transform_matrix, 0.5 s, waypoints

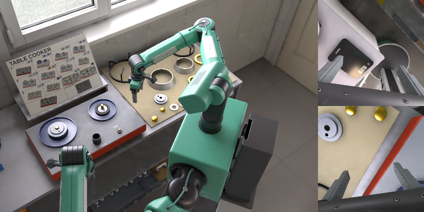R 488 -355 131, 0 0 -100, -9 100 0, 90. L 406 310 322, 0 0 -100, 0 -100 0, 110. Base. Camera -18 764 1428, 22 -63 -75, -93 -36 3
right matrix: -0.996 -0.094 0.002 0.488 -0.094 0.996 -0.004 -0.355 -0.002 -0.004 -1.000 0.131; gripper: 0.090
left matrix: 1.000 0.000 -0.002 0.406 0.000 -1.000 0.000 0.310 -0.002 0.000 -1.000 0.322; gripper: 0.110
base: 0.000 0.000 0.000

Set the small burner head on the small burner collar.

right matrix: -0.996 -0.085 0.004 0.398 -0.085 0.996 0.000 -0.464 -0.004 0.000 -1.000 0.067
left matrix: 1.000 0.000 -0.002 0.406 0.000 -1.000 0.001 0.310 -0.002 -0.001 -1.000 0.322
